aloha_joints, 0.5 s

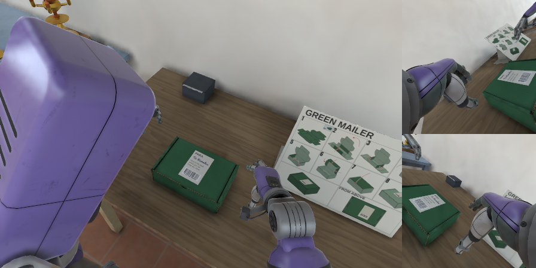R joints 72 58 -30 120 71 -64 16, 523 -166 172, 13 24 -96, 83 51 24, 96, tips 15 -13 123, 23 106 124, 6 106 125, -10 40 66. L joints 35 62 2 137 52 -52 27, 487 207 181, 40 -26 -88, -83 31 -47, 51, tips 15 -14 124, 24 -79 125, 6 -79 125, -10 -40 66. Torso joints 354. Base. Camera 160 -230 788, 52 37 -77, 63 -77 6
[0.611, 1.084, 0.033, 2.394, 0.914, -0.903, 0.477, 0.53, 0.015, -0.014, 0.124, 0.024, -0.079, 0.125, 0.006, -0.079, 0.125, -0.010, -0.040, 0.066, 1.264, 1.008, -0.516, 2.093, 1.232, -1.111, 0.276, 1.00, 0.015, -0.013, 0.123, 0.023, 0.106, 0.124, 0.006, 0.106, 0.125, -0.010, 0.040, 0.066, 0.354, 0.000, 0.000, 0.000]

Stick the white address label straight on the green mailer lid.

done
